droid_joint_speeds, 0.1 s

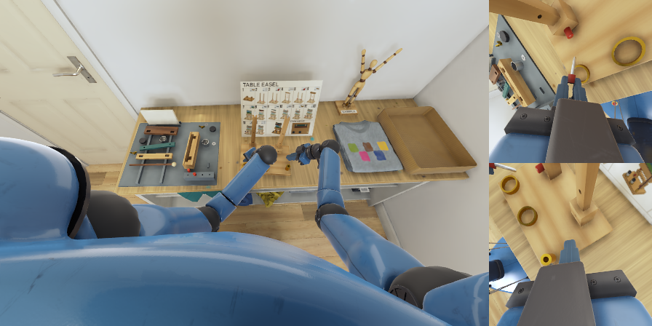R joints 4 24 62 38 -81 -85, 605 -116 796, 14 59 -79, 97 -23 0, 0. L joints -30 11 90 -29 -96 -12, 515 92 830, 29 39 -87, -52 -70 -49, 12. Torso joints 685. Base. Camera 94 14 1593, 47 10 -88, 21 -98 0

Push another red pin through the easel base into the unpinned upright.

[0.00, 0.00, 0.00, 0.00, 0.00, 0.00, 1.00, -0.10, 0.12, -0.21, 0.12, 0.29, 0.78, 1.00, 0.000, 0.000, 0.000, 0.00]
